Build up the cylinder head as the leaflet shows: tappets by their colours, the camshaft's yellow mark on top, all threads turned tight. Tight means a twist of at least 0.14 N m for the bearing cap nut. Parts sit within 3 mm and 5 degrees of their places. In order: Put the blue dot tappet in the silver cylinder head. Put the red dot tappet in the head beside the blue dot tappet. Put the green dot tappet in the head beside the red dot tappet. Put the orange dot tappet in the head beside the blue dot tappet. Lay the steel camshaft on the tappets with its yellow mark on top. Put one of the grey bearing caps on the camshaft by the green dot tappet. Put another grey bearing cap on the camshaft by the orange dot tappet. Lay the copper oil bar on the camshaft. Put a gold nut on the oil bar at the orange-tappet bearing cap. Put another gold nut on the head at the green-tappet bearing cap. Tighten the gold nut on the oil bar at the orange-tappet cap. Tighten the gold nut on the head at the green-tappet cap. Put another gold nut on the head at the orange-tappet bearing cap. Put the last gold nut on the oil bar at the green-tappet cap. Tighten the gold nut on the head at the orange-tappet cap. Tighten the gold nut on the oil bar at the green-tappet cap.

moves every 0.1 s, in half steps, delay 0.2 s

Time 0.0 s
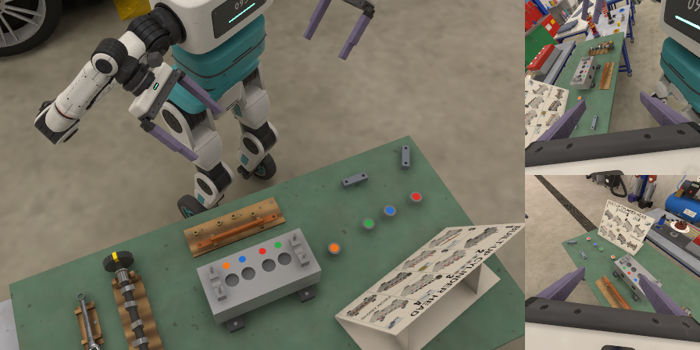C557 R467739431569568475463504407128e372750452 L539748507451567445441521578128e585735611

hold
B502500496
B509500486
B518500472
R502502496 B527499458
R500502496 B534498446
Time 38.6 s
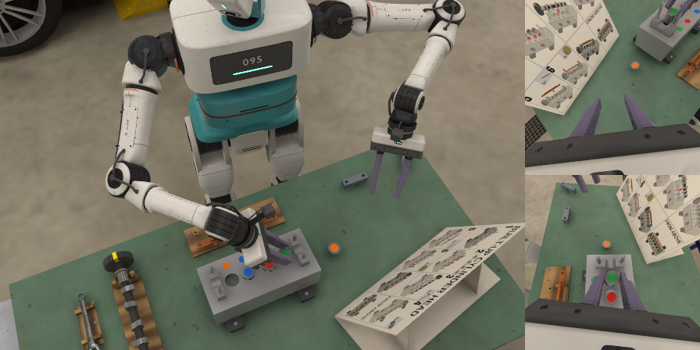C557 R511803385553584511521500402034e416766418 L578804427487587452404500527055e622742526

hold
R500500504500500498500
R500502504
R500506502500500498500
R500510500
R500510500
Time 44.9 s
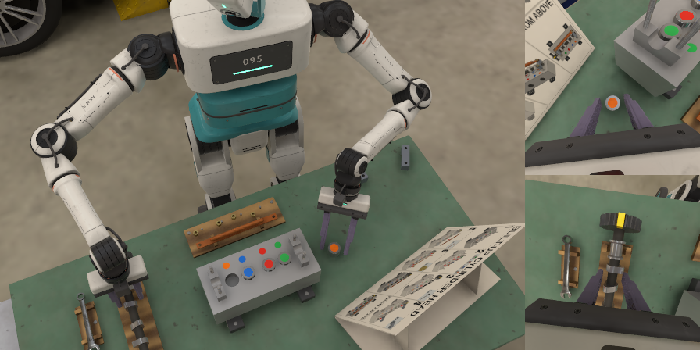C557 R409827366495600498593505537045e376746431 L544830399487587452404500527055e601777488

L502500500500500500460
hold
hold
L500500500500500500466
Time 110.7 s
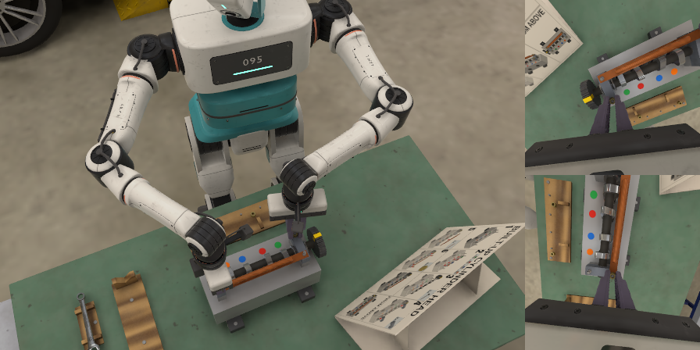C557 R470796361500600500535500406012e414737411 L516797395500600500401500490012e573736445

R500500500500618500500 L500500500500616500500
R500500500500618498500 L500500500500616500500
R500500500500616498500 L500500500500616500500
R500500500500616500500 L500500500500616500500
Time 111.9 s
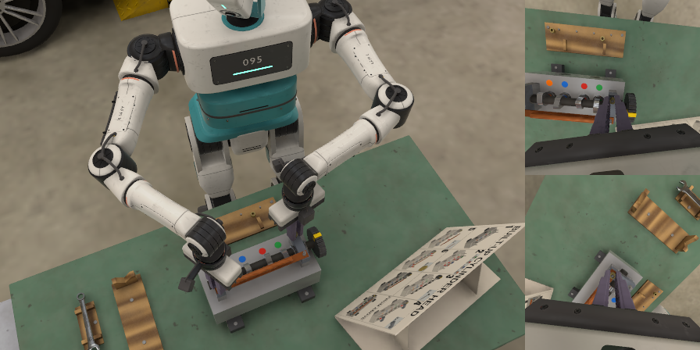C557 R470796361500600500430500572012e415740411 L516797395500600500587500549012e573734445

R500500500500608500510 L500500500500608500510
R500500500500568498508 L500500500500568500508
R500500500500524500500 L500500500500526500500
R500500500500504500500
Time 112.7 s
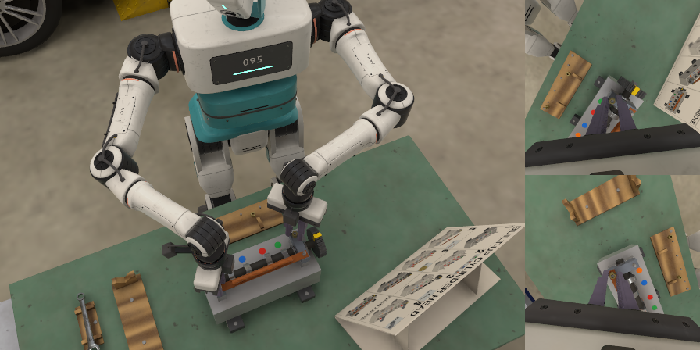C557 R470796361500600500519500598020e415742411 L516797395500600500590500457020e573733445

R500500500500408500500 L500500500500408500500
R498500500500388502500 L500500500500388500500
R500500500500384502500 L500500502500384500500
R502500500500382500500 L500500502500384500500
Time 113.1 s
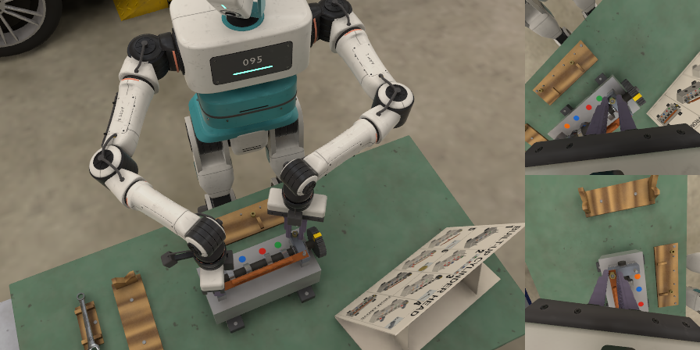C557 R470796361501600500494500600020e415742411 L516797395500600500598500481020e573734445

R500500500500382500500 L500500500500384500500
R500500500498384500500 L500500500500384500500
R500500500500384500500 L500500500500384500500
R500500500500384502500 L500500500500384500500
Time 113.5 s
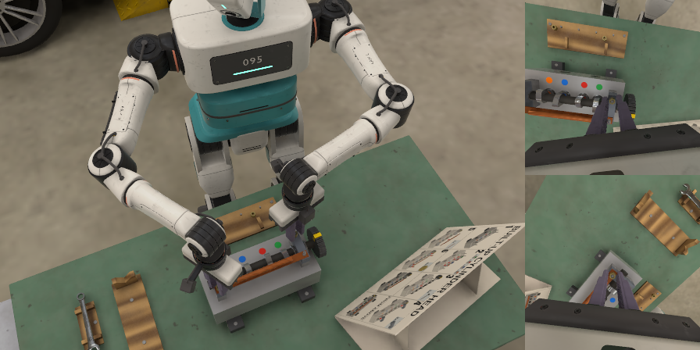C557 R470797361500600500420500560020e414740411 L517797395500600500578500562020e573734445

R500500500500384502500 L500500500500384500500
R500500500500384500500 L500500500500384500500
R500500500500384500500 L500500500500384500500
R500500500500384500500 L500500500500382500500e502512502
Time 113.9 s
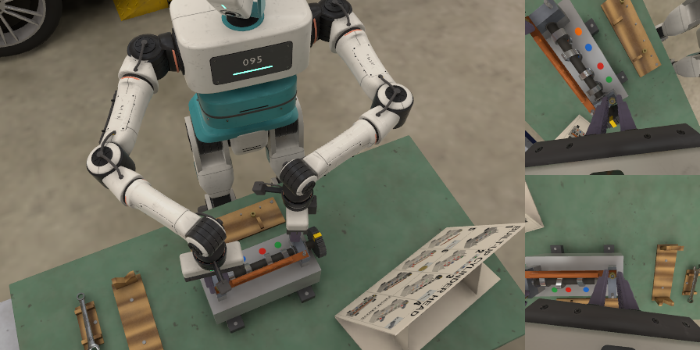C557 R470797361500600500406500467020e414739411 L516797395500600500492500600020e573734445

R500500500500384500500 L500500500500382500500
R500500500500384502500 L500500500500384500500
R500498500500384502500 L500498498500384500500
R500500500500384502500 L500500500500384500500
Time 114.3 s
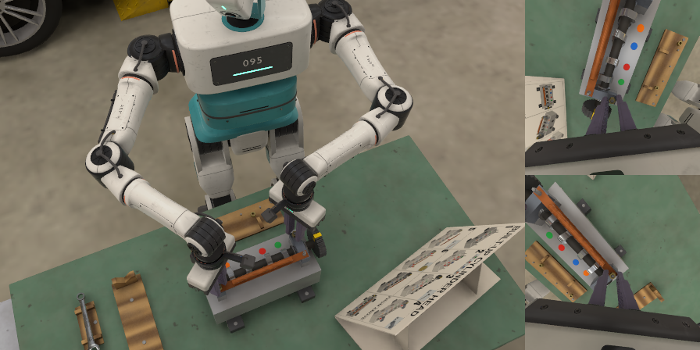C557 R470797361501600500465500406020e414738411 L517797395500600501418500557020e573736445

R500500500500382500500 L500500500500384500500
R500500500500382500500 L500500500500384498500
R500500500500384502500 L500500500500384498500
R500500500500384502500 L500502500500384500500
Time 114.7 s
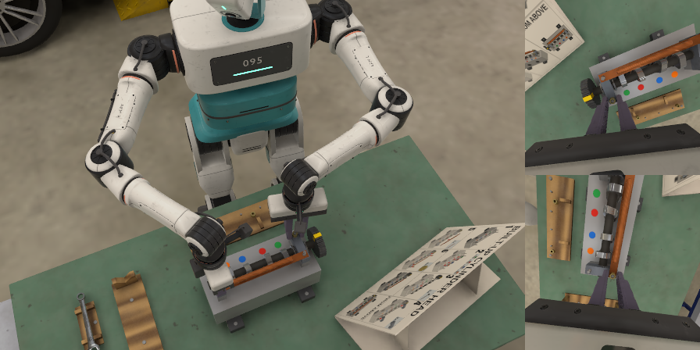C557 R470797361500600499549499413020e414737411 L516797395499600500403499474020e573736445

R500500500500384500500 L500502500500384500500
R500500500500384500500 L500500500500384500500
R500500500500392502480 L498500500500392500480
R500500500500432502500 L500500500500432500500
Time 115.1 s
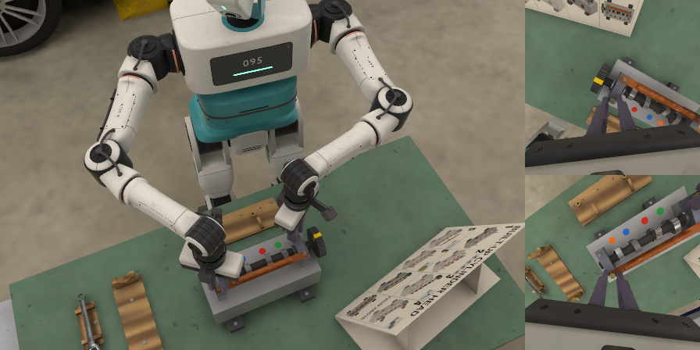C557 R470796361501600499598499482020e413736411 L517797395500600500457500410020e573737445

L500500500500474500500
R500500500500496500500
hold
hold
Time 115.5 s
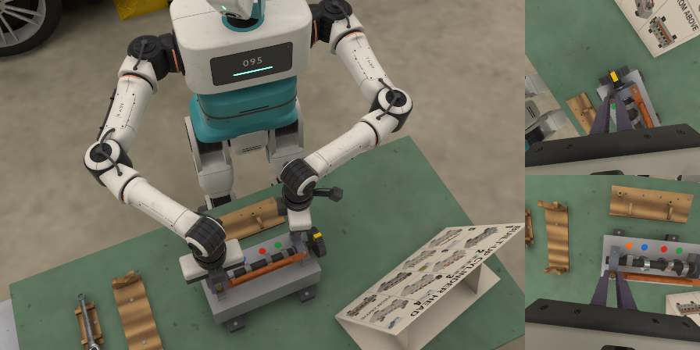C557 R470797361500600500594500533016e413736411 L516797395500600500508500400012e573738445

hold
hold
R500500500500550500500 L500500500500550500500
R500500500500598500500 L500500500500598500500
R500500500500614498500 L500500500500614500500
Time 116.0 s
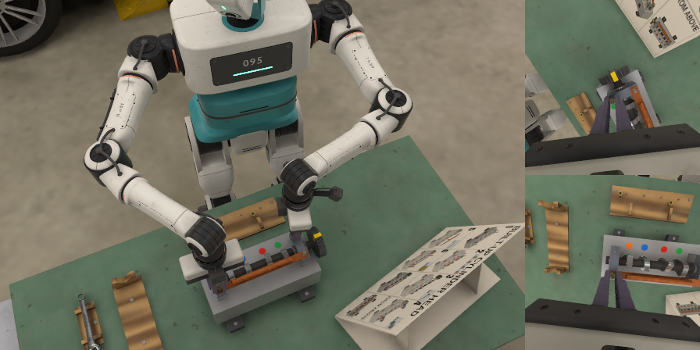C557 R470797361500600500596500529012e413736411 L516797395500600500504500400012e573738445

R500500500500616498500 L500500500500616500500
R500500500500616498500 L500500500500616500500
R500500500500616498500 L500500500500616500500
R500500500500616498500 L500500500500616500500
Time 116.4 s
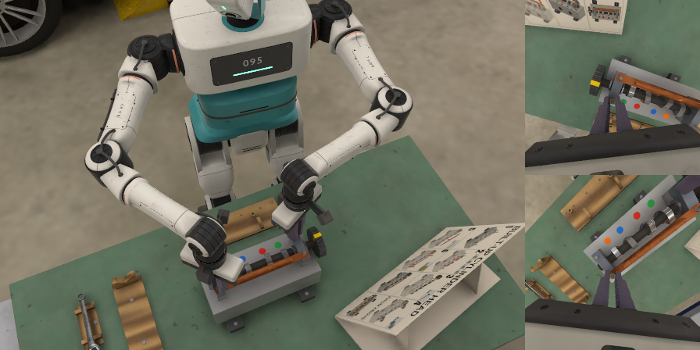C557 R470797361500600500585500447012e414736411 L516797395500600500427500431012e573737445

R500500500500616498500 L500500500500616500500
R500500500500616498500 L500500500500616500500
R500500500500616498500 L500500500500618500500
R500500500500616498500 L500500500500618500500
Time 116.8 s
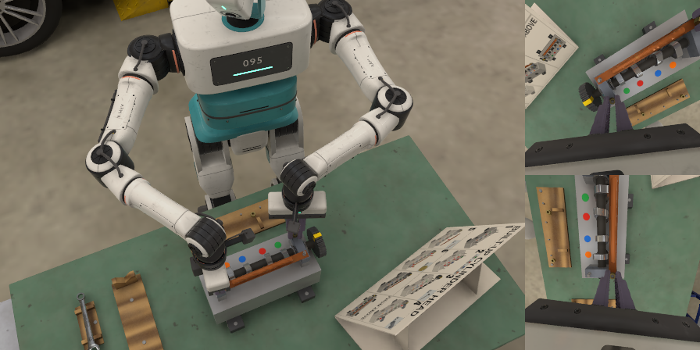C557 R470797361500600500514500401012e414737411 L516797395500600500401500511012e573736445

R500500500500616500500 L500500500500616500500
R500500500500618500500 L500500500500616500500
R500500500498618498500 L500500500500616500500
R500500500498616498500 L500500500500616500500
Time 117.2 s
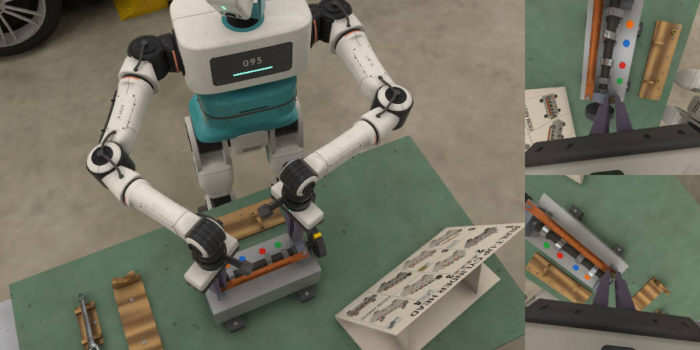C557 R470797361500600500442500419012e414738411 L516798395500600500436500577012e573735445

R500500500500616498500 L500500500500616500500
R500500500500616500500 L500500500500616500500
R500500500500616498500 L500500500500618500500
R500500500500616498500 L500500500500618500500
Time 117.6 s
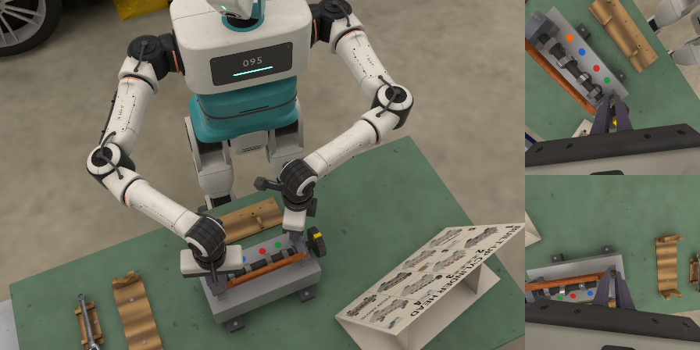C557 R470797361500600499400500504012e414739411 L516798395500600500529500596012e573735445

R500500500500616498500 L500500500500616500500
R500500500500616498500 L500500500500616500500
R500500500500616498500 L500500500500616500500
R500500500500618498500 L500500500500616500500
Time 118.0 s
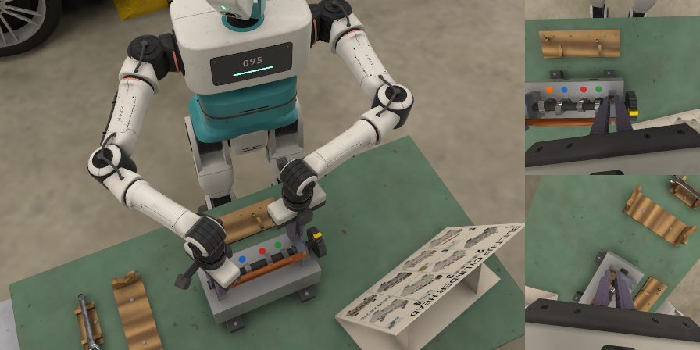C557 R470797361500600499438501579012e414741411 L516798395500600500592500539012e573734445

R500500500500610498510 L500500500500608500510
R500500500500568498508 L500500500500568500508
L500500500500526500500
R500500500500504500500
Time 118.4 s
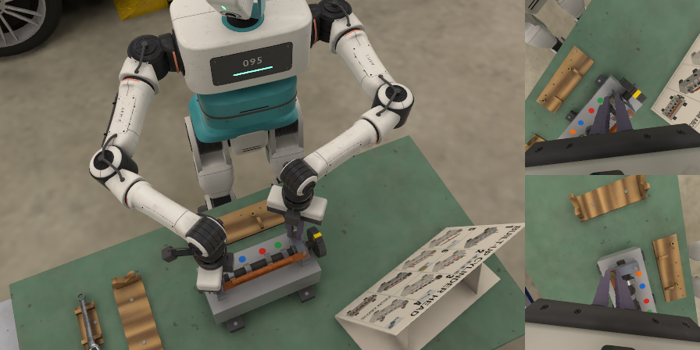C557 R470797361500600499514501599012e415742411 L516798395500600500592500461013e573734445

hold
hold
hold
hold
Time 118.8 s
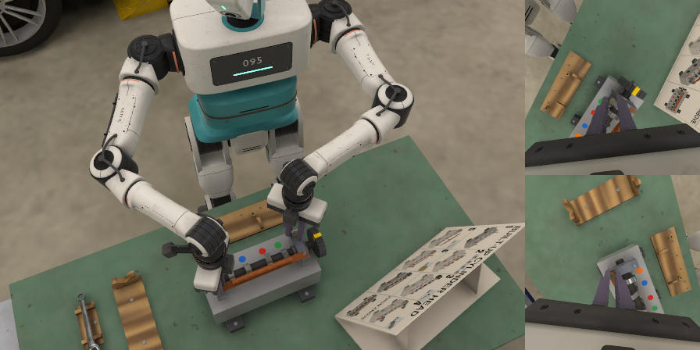C557 R470797361500600499519501598014e415742411 L516798395500600500590500456020e573734445

R500500500500492500500 L500500500500492500500
R500500500500450500500 L500500500500450500500
R500500500500408500500 L500500500500408500500
R500500500500388502500 L500500500500388500500
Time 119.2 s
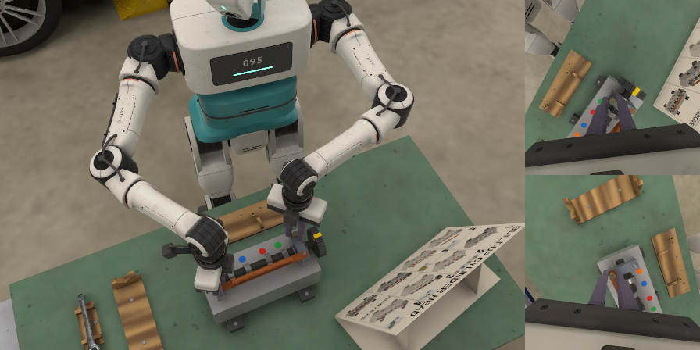C557 R470797361500600499512501599020e415742411 L516798395500600500593500463020e573734445

R500500500500384502500 L500500500500384500500
R500500500500384500500 L500500500500384500500
R500500500500384500500 L500500500500384500500
R500500500500384502500 L500500500500384502500
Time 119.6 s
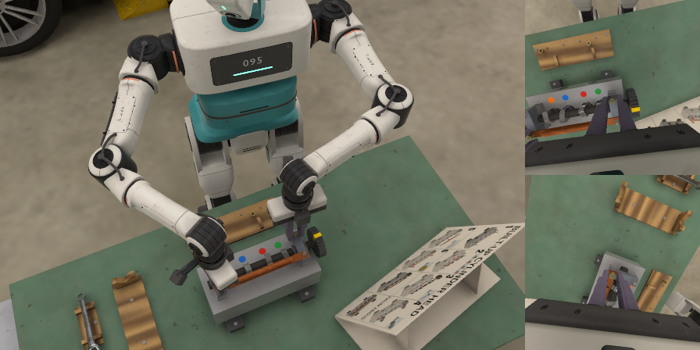C557 R470797361500600500435500576020e415741411 L517798395500600500590500543020e573734445

R500500500500382502500 L500500500500384502500
R502500500500382500500 L500500500500384500500
R500500500500384500500 L500500500500384500500
R500500500500384500500 L500500500500382500500
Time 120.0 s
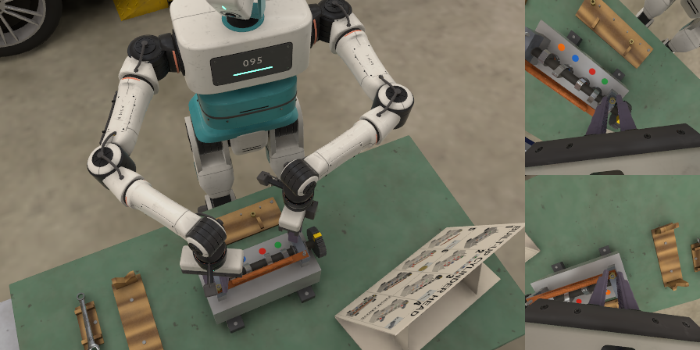C557 R470797361500600500400500499020e414739411 L517798395500600500525500597020e573735445

R500500500500384500500 L500500500500382500500
R500500500500384502500 L500500500500384500500
R500500500500384502500 L500500500500384500500
R500500500500384500500 L500500500500384500500
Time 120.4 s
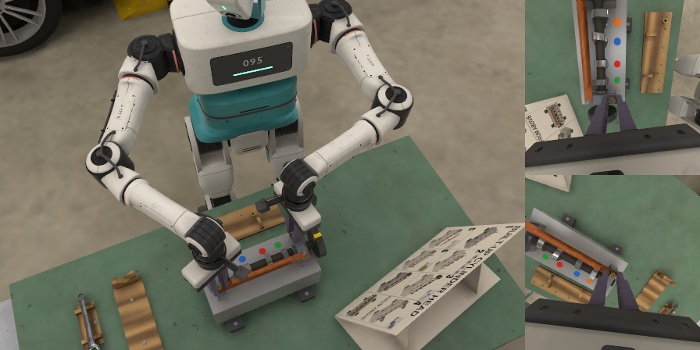C557 R470797361501600500437500423020e414738411 L516798395500600500441500581020e573735445

R500500500500384500500 L500500500500384500500
R500498500500384502500 L500500500500384500500
R500498500500384502500 L500500500500384500500e496510498
R500500500500384500500 L500500500500384500500
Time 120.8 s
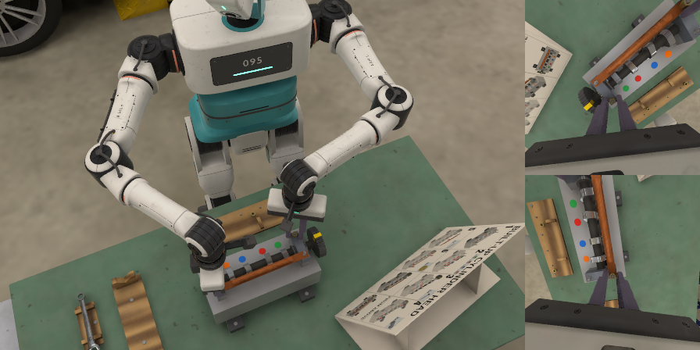C557 R470797361501600500507499400020e413738411 L516798395500600500402500518020e573735445

R500502500500384500500 L500500500500384500500
R500502500500384502500 L500502500500384500500
R500498500500382502500 L500500500500384500500
R500500500500382502500 L500500500500384500500
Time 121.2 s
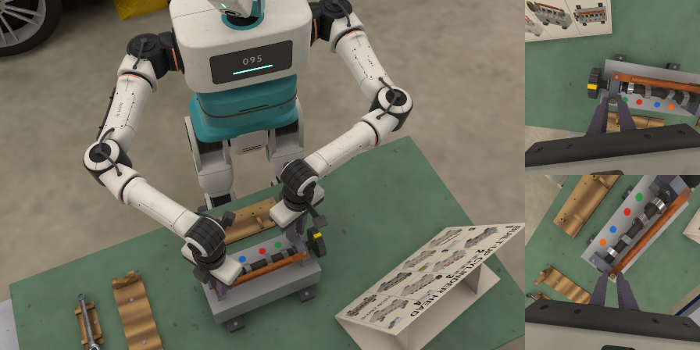C557 R470797361501600499587499451020e413736411 L516798395500600500430500429020e573737445

R498500500500392502480 L500500500502390500480
R500500500500432500500 L500500500502432500500
L500500500500476500500
hold
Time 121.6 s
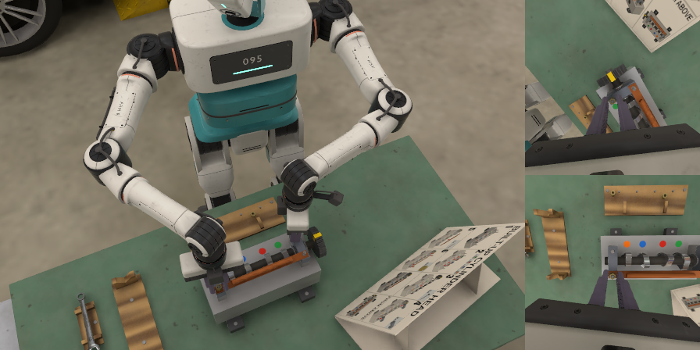C557 R470797361500600499596500529019e413735411 L516798395500600500503500400020e572738445

hold
hold
R500500500500500500500
hold
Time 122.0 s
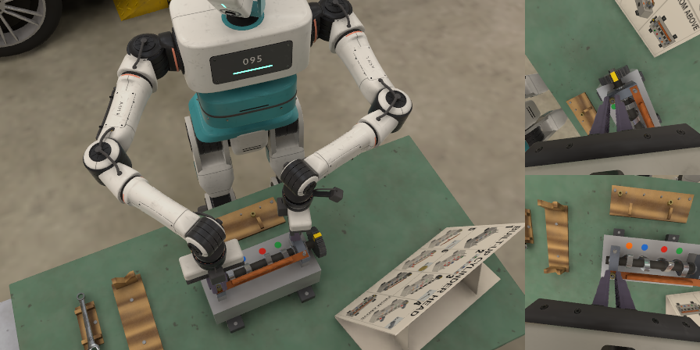C557 R470797361501600499594500533012e413735411 L516798395500600500508500400012e572738445

hold
R500500500500548500500 L500500500500548500500
R500500500500596500500 L500500500500596500500
R500500500500614498500 L500500500500614500500
R500500500500616498500 L500500500500616500500
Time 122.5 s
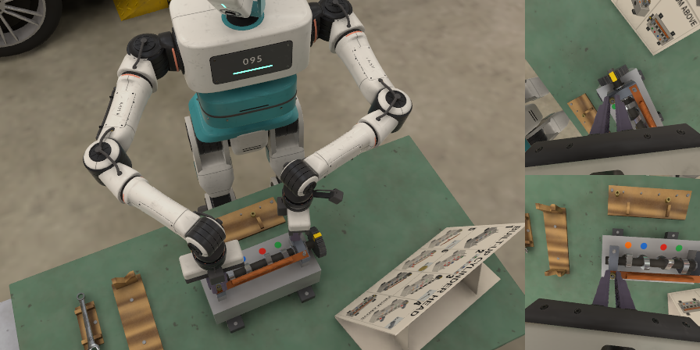C557 R470797361500600499598500520012e413735411 L516798395500600500494500400012e572738445

R500500500500618498500 L500500500500616500500
R500500500500616498500 L500500500498616500500
R500500500500616498500 L500500500500616500500
R500500500500616498500 L500500500500616502500
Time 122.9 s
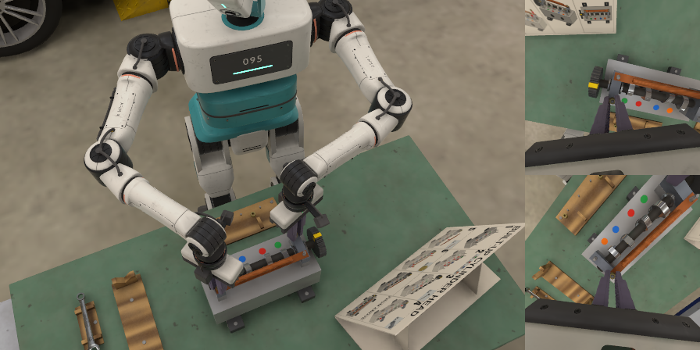C557 R470797361500600499578500438012e414736411 L516798395500600501420500440012e572737445

R500500500500616498500 L500500500500616502500
R500500500500616498500 L500500500500616500500
R500500500500616498500 L500500500500616500500
R500500500500616498500 L500500500500616500500
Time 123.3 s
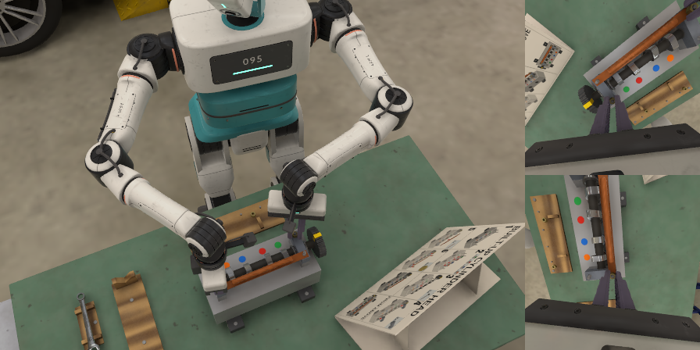C557 R470797361500600500514500401012e414737411 L516798395500600500401500512012e572736445

R500500500500616498500 L500500500500616500500
R500500500500616500500 L500500500500616502500
R500500500500618500500 L500500500500616502500
R500500500500618498500 L500500500500616500500
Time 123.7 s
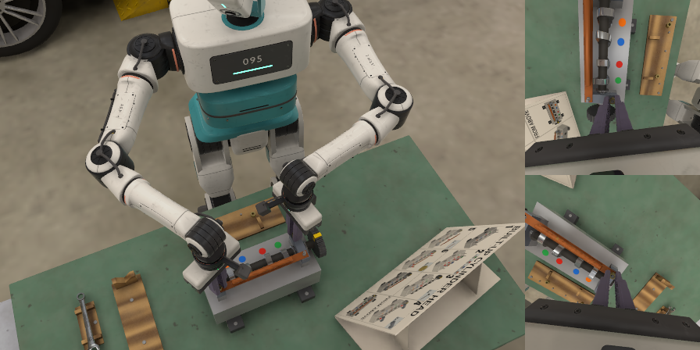C557 R470797361501600500426500433012e414738411 L516798395500600500454500589012e572735445

R500500500500616498500 L500500500500616500500
R500500500500616498500 L500500500500616500500
R500500500500616498500 L500500500500616500500
R500500500500616498500 L500500500500616500500
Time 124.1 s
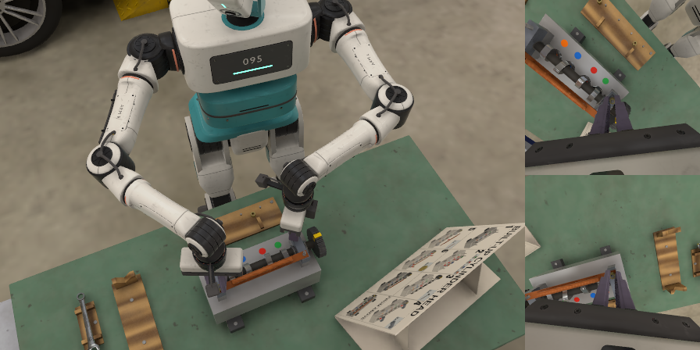C557 R470797361500600500401500514012e414739411 L516798395500600500538500592012e573734445

R500500500500616498500 L500500500500616500500
R500500500500616500500e502514502 L500500500500616500500
R500500500500616500500 L500500500500616500500
R500500500500608498510 L500500500500608500510
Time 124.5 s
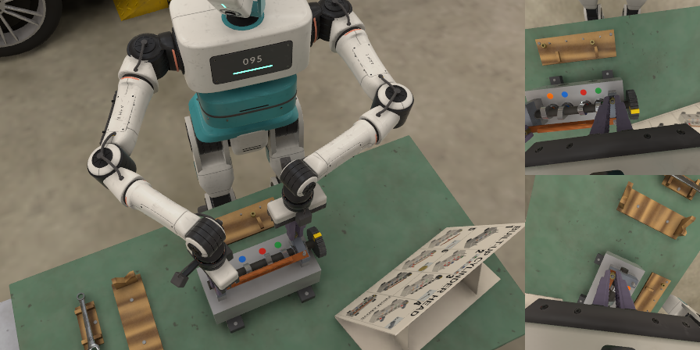C557 R470797361501600500447501585012e414740411 L516798395500600500595500530012e573734445

R500500500500568498508 L500500500500568500508
R500500500500526500500 L500500500500526500500
hold
R500500500500492500500 L500500500500492500500
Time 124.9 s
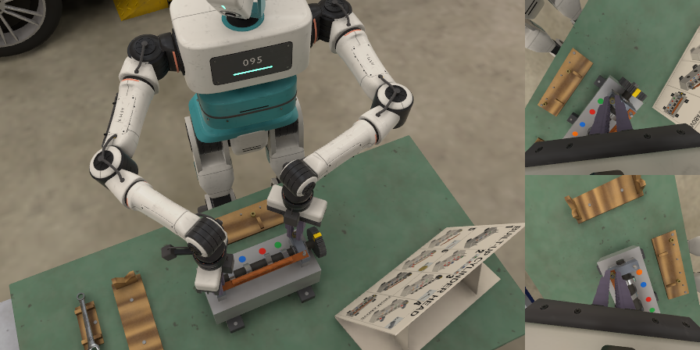C557 R470797361501600499516500599013e415743411 L516798395500600500592500460016e573734445

R500500500500450500500 L500500500500450500500
R500500500500406500500 L500500500500406500500
R500500500500388502500 L500500500500388500500
R500500500500384502500 L500500500500384500500
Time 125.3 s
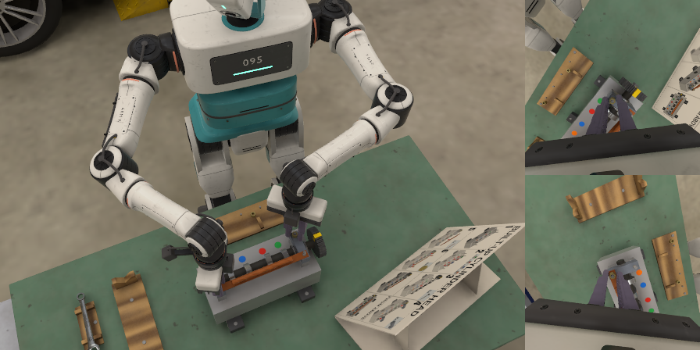C557 R470797361500600500512500599020e415742411 L516798395500600500593500464020e573734445

R500500500500384500500 L500500502500384500500
R500500500500384500500 L500502502500384500500
R500500500500384500500 L500500500500384500500
R500500500500382502500 L500500500500384500500
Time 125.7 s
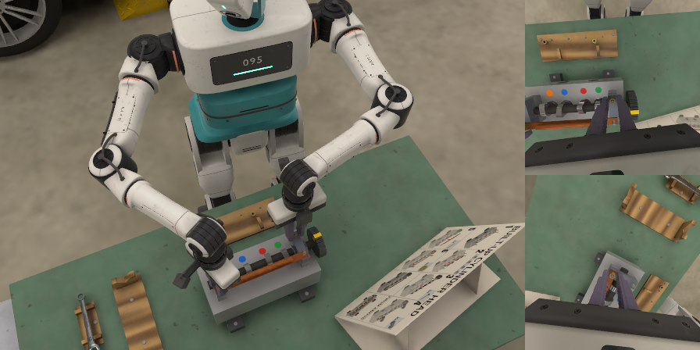C557 R470797361500600500427500568020e414741411 L516798395500600500584500554020e573734445

R500500500500384502500 L500500500500382500500
R500500500500384500500 L500500500500382500500
R500500500500384500500 L500500500500384500500
R500500500500384500500 L500500500500384500500
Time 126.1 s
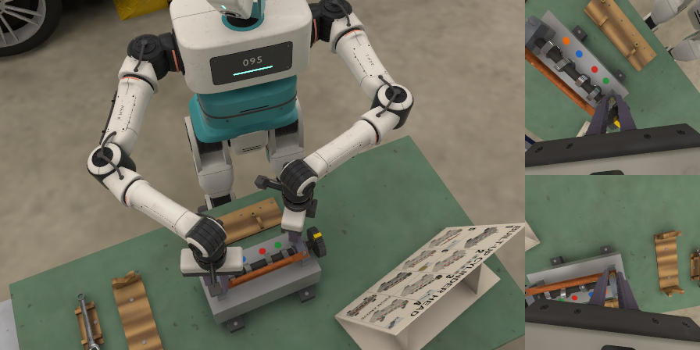C557 R470797361500600500401500488020e414739411 L516798395500600500513500599020e573735445

R502500500500384500500 L500500498500384500500
R500500500500384500500 L500500498500384500500
R500500500500384502500 L500500500500384500500
R500500500500382502500 L500500500500384500500
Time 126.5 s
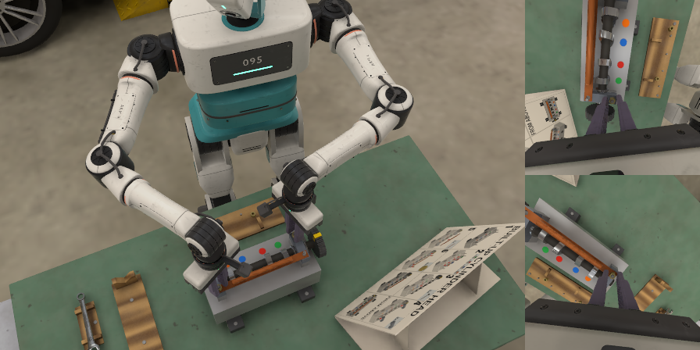C557 R470797361501600500437500423020e414738411 L516798395500600500440500580020e573735445

R500500500500382500500 L500500500500384498500
R500500500500384500500 L500500500500384498500e498508500
R500500500500384502500 L500500500500384500500
R500500500500384502500 L500500500500384500500
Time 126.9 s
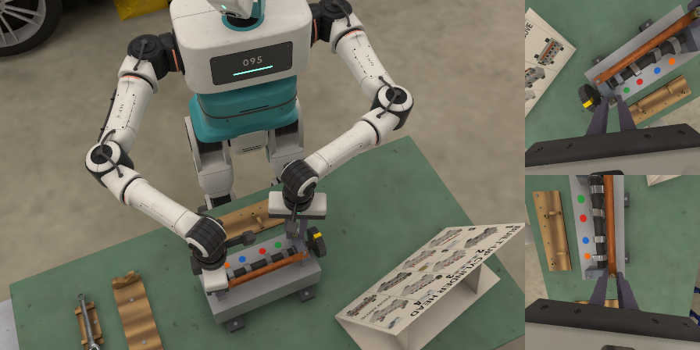C557 R470797361501600500530499405020e413737411 L517798395500600500400500495020e573736445

R500500500500384500500 L500500500500384500500
R500500500500384500500 L500500500500384500500
R500500500500384502500 L500500502500382500500
R500500500500392502480 L500500502500390500480
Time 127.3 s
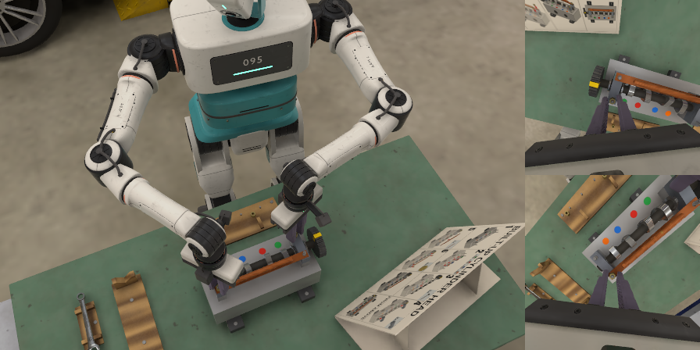C557 R470797361501600500592499461020e413736411 L516798395500600500439500421020e572737445

R500500500500432502500 L500500500500432500500
R498500500500476500500 L500500498500476500500
R500500500500496500500
L500500500
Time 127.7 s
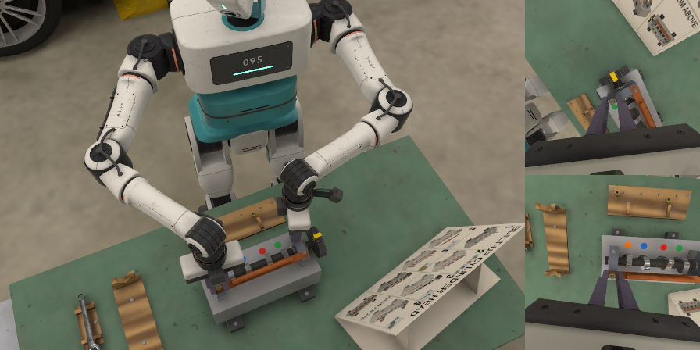C557 R470797361500600500595500532020e414736411 L516798395500600500508500400020e573738445

hold
hold
hold
R500500500500548500500 L500500500500548500500
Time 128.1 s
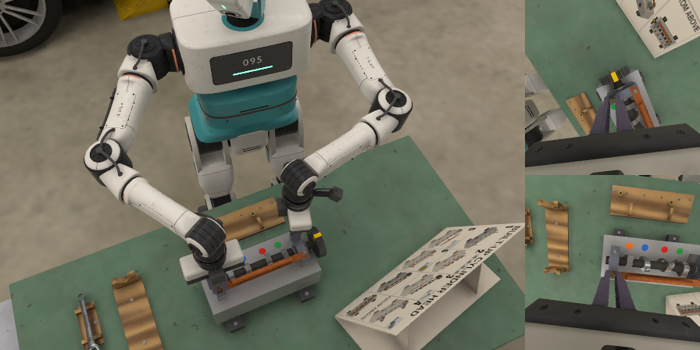C557 R470797361500600500594500534012e413736411 L516798395500600500509500400012e573738445

R500500500500596498500 L500500500500596500500
R500500500500614498500 L500500500500614500500
R500500500500616498500 L500500500500616500500
R500500500500616498500 L500500500500616500500
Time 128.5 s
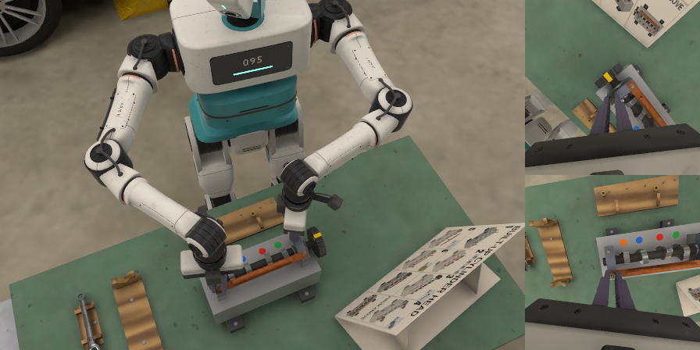C557 R470797361500600500600500499012e413736411 L516798395500600500474500403012e573738445

R500500500500616498500 L500500500500616500500
R500500500500616498500 L500500500500616500500
R500500500500616498500 L500500500500616500500
R500500500500616500500 L500500500500616500500
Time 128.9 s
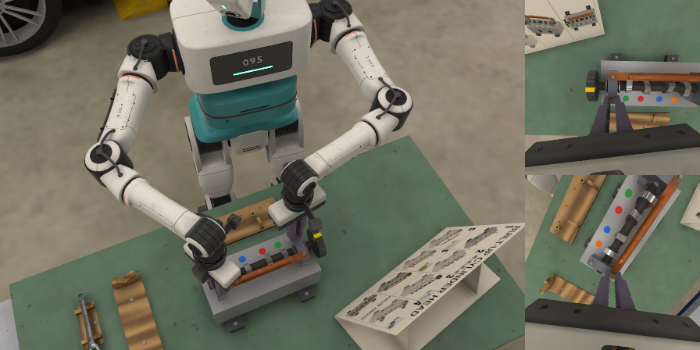C557 R470797361500600500564499423012e414737411 L516798395500600500410500457012e573737445

R500500500500616500500 L500500500500616500500
R500500500500616498500 L500500500500616500500
R500500500500616498500 L500500500500616500500
R500500500500616498500 L500500500500616500500
